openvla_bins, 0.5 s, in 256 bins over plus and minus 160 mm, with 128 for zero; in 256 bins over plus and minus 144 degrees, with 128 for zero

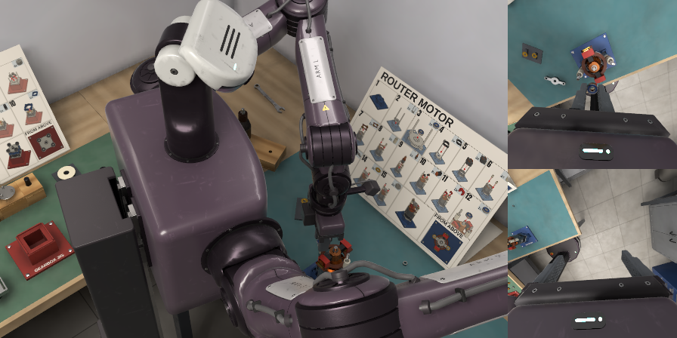R 388 292 820, 0 66 75, 39 70 -60, 110. L 138 144 1301, 0 65 76, 15 75 -64, 20. Base. Camera 1269, 0 -66 -75

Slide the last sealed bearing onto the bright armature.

128 128 128 128 128 128 255 151 133 139 128 128 128 0 128 128 128
